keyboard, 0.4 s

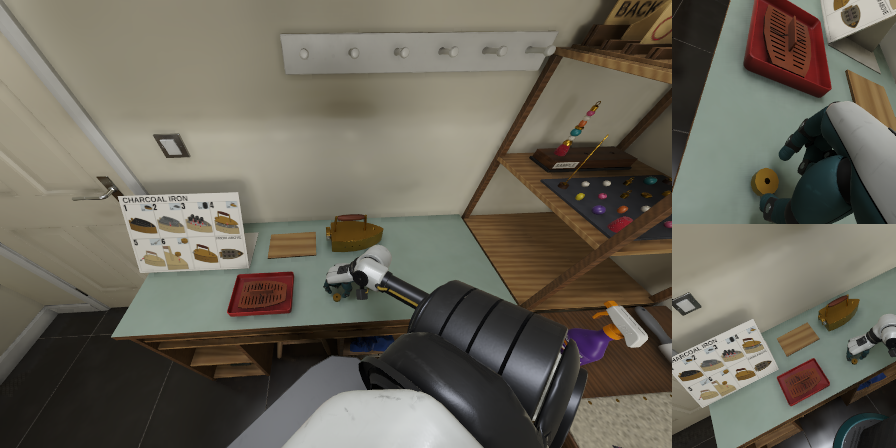R 2 715 366, -3 100 -7, -96 -1 27, 22, tips 15 21 124, 15 73 125, 7 44 74, -10 40 66, -22 39 59. Base. Camera 762, 0 72 70, 100 0 0

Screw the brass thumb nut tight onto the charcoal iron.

> a1 f25 w1 thumb 1 -1 0 index 0 1 0
